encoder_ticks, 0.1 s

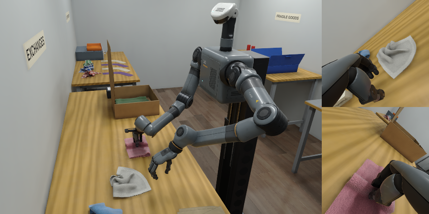R joints 18 0 -36 68 -19 -104 126, 508 -141 25, 2 1 -100, 1 -100 -1, 4, tips 16 31 124, 24 51 125, 6 52 125, -13 49 122. L joints 13 81 -59 125 8 -46 83, 459 276 124, 0 0 -100, -100 -2 0, 40, tips 17 -19 124, 26 -75 124, 6 -75 124, -15 -75 121. Torso joints 791. Base. Camera 691 1152 860, -23 -88 -41, -97 25 1
2255,2050,1644,2824,1833,868,3486,4,16,31,124,24,51,125,6,52,125,-13,49,122,2194,2968,1376,3468,2138,1523,2998,40,17,-19,124,26,-75,124,6,-75,124,-15,-75,121,791,0,0,2048

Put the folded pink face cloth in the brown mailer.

2251,2052,1647,2854,1828,844,3472,0,22,69,107,22,28,114,6,41,119,-13,48,121,2192,2969,1377,3469,2137,1524,2999,39,17,-18,124,26,-75,124,6,-75,124,-15,-75,121,791,0,0,2048
